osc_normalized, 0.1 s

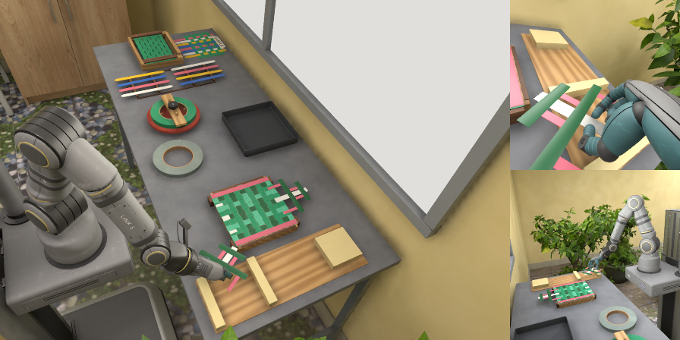R 370 -208 54, 36 26 -89, 59 -81 0, 6, tips 14 25 91, 15 49 92, 5 37 54. Base. Camera 192 -639 945, 34 59 -73, 90 -44 7

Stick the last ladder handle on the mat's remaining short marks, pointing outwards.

[0.016, 0.045, 0.007, -0.009, 0.014, 0.164, 1.00, 0.005, 0.007, -0.006, 0.006, -0.007, -0.005, 0.000, 0.000, 0.000, 0.000, 0.000, 0.000]
